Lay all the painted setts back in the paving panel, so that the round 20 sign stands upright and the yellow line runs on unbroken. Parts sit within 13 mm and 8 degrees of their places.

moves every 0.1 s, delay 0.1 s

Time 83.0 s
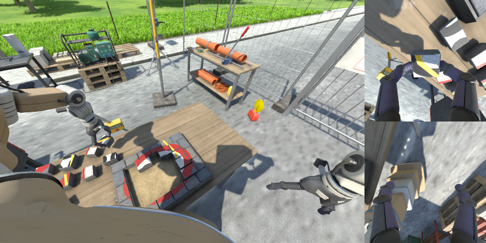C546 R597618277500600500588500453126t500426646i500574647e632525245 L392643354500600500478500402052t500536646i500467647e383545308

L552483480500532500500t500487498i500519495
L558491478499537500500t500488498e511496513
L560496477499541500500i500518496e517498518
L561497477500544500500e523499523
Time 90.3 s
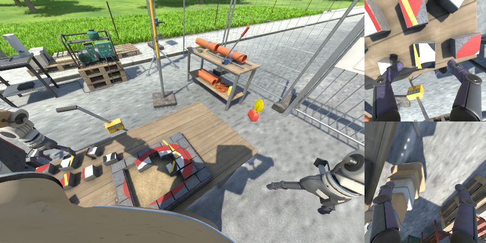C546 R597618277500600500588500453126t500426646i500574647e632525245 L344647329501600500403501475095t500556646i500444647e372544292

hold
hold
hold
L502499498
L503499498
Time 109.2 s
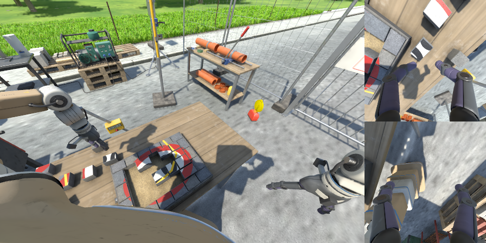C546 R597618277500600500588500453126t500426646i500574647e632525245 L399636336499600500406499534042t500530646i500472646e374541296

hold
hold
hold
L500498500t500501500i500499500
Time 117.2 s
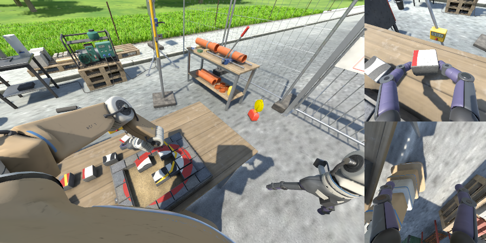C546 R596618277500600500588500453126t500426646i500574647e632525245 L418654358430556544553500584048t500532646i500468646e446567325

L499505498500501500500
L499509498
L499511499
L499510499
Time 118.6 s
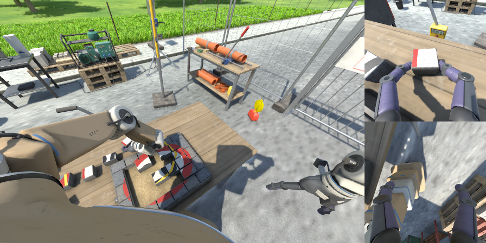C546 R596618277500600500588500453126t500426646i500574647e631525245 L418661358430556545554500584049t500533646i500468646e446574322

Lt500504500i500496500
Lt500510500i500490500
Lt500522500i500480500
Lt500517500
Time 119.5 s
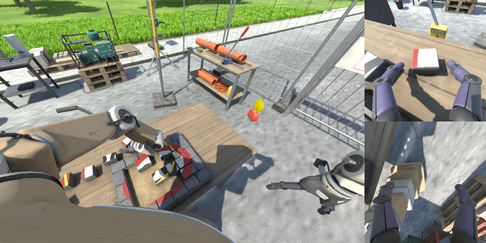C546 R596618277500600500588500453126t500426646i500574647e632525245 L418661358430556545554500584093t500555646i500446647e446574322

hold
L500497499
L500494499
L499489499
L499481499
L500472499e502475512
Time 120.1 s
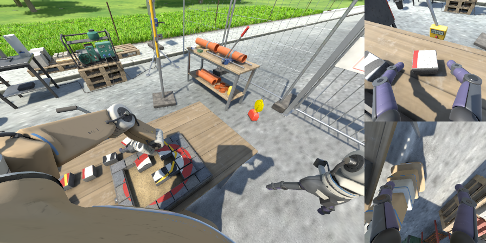C546 R596618277500600500588500453126t500426646i500574647e632525245 L418659358430556545554500584093t500555646i500446647e445572323

L497470500496499493500e489457519
L494475500487499482500
L493484500480499471500e415442509
L493491502477499465500e396462487
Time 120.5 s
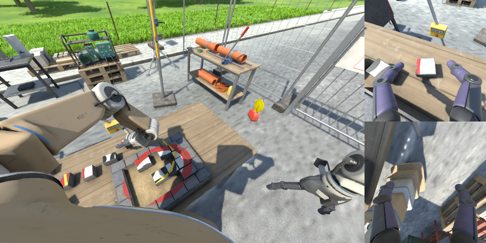C546 R596618277500600500588500453126t500426646i500574647e631524245 L416648359438568539554501584093t500555646i500446647e436554330

L492494506478500464500e409481473
L491496508480500466500
L493497507484501471500
L495498505489501480500
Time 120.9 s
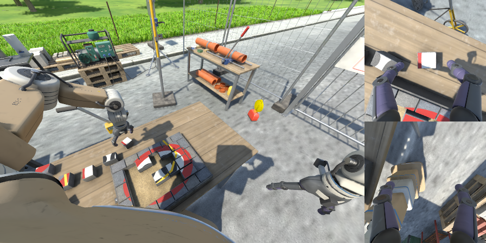C546 R597618277500600500588500453126t500426646i500574647e632525245 L416647359480597511553502585093t500555646i500446647e401543323

L497499502494500488500
hold
hold
L500498499500500500500
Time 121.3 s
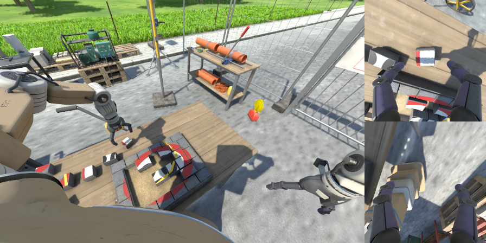C546 R597618277500600500588500453126t500426646i500574647e632525245 L414647360500600500554500584093t500555646i500446647e397544320

hold
hold
L501508498t500486500i500511500
L501516498500501500500
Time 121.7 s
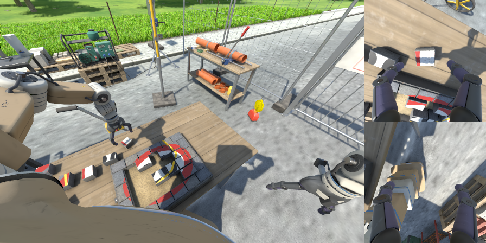C546 R597618277500600500588500453126t500426646i500574647e632524245 L414647361500600500554500584093t500555646i500446647e397544320

L501520498500502501500i500511500
L501519498i500512500
L501515498t500498500i500512500
L500510499t500497500i500510500
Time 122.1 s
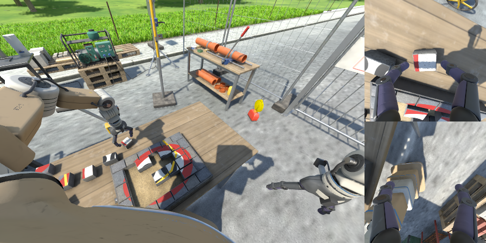C546 R597618277500600500588500453126t500426646i500574647e632525245 L415655360500600499555501583066t500542646i500459647e400549322

L500504499t500490500i500505500
Lt500497500i500505499
Lt500489498i500519495
Lt500480494i500534488
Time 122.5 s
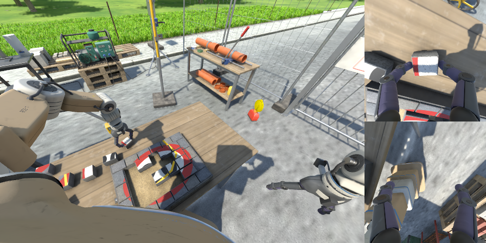C546 R597618277500600500588500453126t500426646i500574647e632524245 L415659360500600500555501583052t500535646i500467647e401551322

Lt500476492i500537485
Lt500475492i500536486
Lt500477494i500533488
Lt500480495i500531490
L500496499t500482496i500528492
L500489498t500483496i500526492
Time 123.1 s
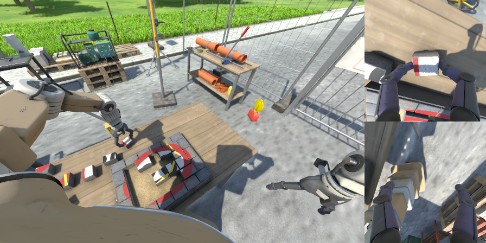C546 R597618277500600500588500453126t500426646i500574647e632524245 L415659360500600500555500583048t500534645i500470646e401551322

L501479498t500484496i500525492
L501465498501502499500t500485497i500524493
L503456498500505499500i500523494
L509458494500514500500t500486497i500522494
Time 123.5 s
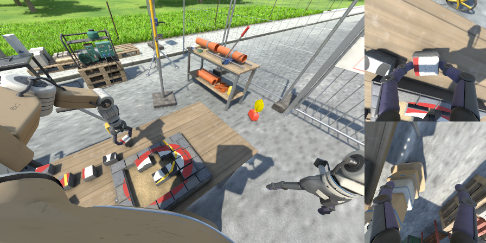C547 R597618277500600500588500453126t500426646i500574647e632524245 L415651360500600501556500583048t500534646i500470646e398546320

L519468489500524500500
L529478483500534500500i500521494
L536485479499541501500e511488507
Re499501502 L538492478499543501500t500486497e516491510
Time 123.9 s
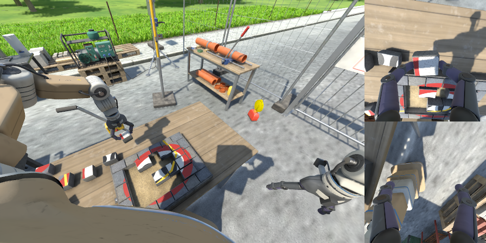C546 R597618277500600500588500453126t500426646i500574647e632525245 L422637356500600501581499559048t500535646i500470647e395538319

L538495478500545500500e517497509
L535497479500545499500e515501508
L536498479500546500500e519501511
L537499479500546500500e526500512
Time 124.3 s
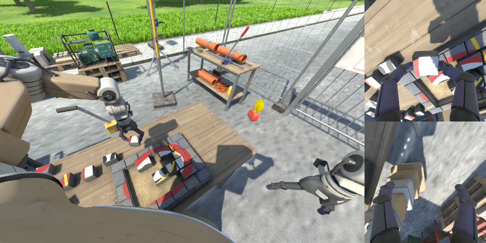C546 R597618277500600500588500453126t500426646i500574647e632525245 L438636348500600501600500497048t500535646i500470647e400536322

L537500479499544500500
L538503478499542500500
L537505478500537499500
L529507482500528499500
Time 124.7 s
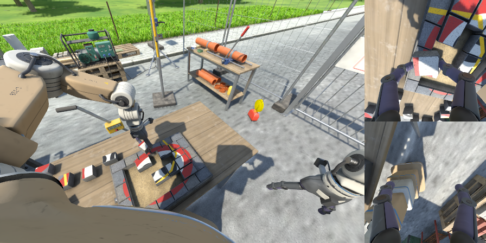C546 R596618277500600500588500453126t500426646i500574647e632524245 L454637339499600500576501435048t500535646i500470647e411535328

L518507488500517500500
L508504494500508500500
hold
L499498499500500499500
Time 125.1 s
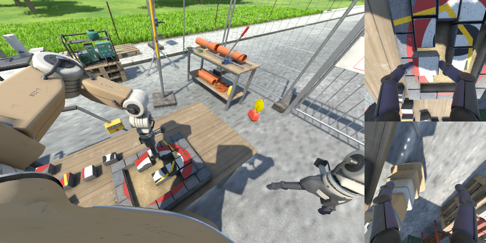C546 R596618277500600500588500453126t500426646i500574647e632525245 L463640334499600501554501416048t500535646i500470647e420538330

hold
L500498499
hold
hold
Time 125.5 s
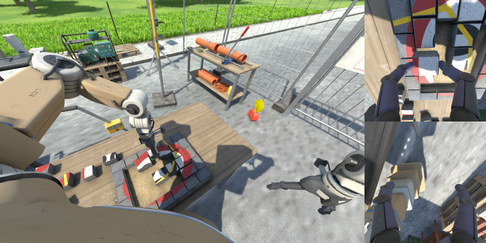C546 R597618277500600500588500453126t500426646i500574647e632525245 L463640334500600501554500416048t500535646i500470647e420538330

L499498500
L499499500
hold
hold
hold
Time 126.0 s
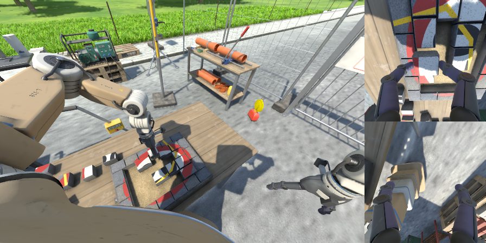C546 R596618277500600500588500453126t500426646i500574647e632525245 L463641334500600500554500416048t500535646i500470647e419538330

L499502499
L498507499499500500500
L498512498
L499515498
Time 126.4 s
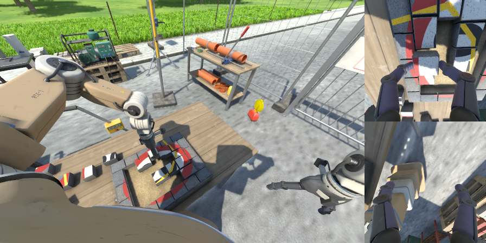C546 R596618277500600500588500453126t500426646i500574647e632525245 L462643334500600500554499416048t500535646i500470647e420539330

L500516499
L499513499
L499510499
L499508499
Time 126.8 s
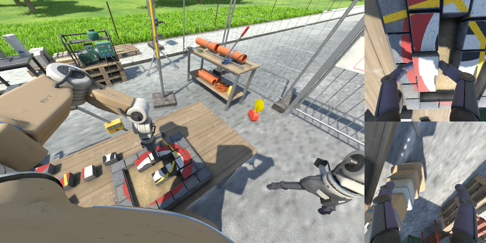C546 R596618277500600500588500453126t500426646i500574647e632525245 L462650334500600499554499416048t500535646i500470647e421544330

L500505498
L500502499
L500500499
hold
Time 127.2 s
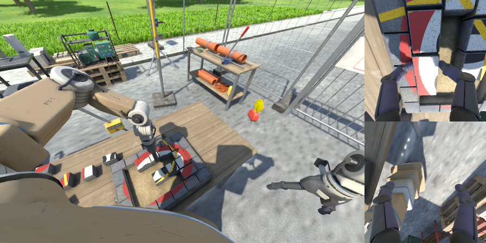C546 R596618277500600500588500453126t500426646i500574647e632525245 L462653334500600500554500416048t500535646i500470646e422546330

L500499499500500500500
hold
L500500499t500489498i500517496
L500499499t500496499i500506499
L500497499t500501500i500499500
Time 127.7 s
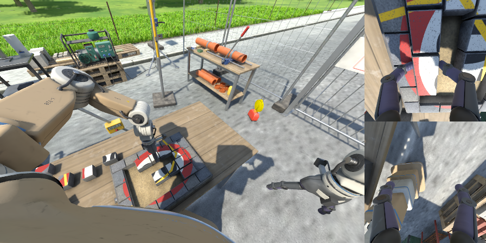C546 R597618277500600500588500453126t500426646i500574647e632525245 L462653334500600500554500416049t500535646i500470646e422546331

L500492499t500503500i500497500
L499485499t500504500i500495500
L495477499500496500500t500515500i500482500
L489472499500490500500t500522500i500472500
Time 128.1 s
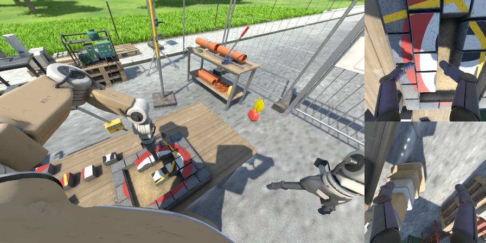C546 R596618277500600500588500453126t500426646i500574647e632525245 L462649334500600500554500416057t500540646i500466647e421544330

L477475499500484500500t500519500
L464481499499478500500e467486490
L451488499499470500500e456492482
L442493499500462500500e447502473
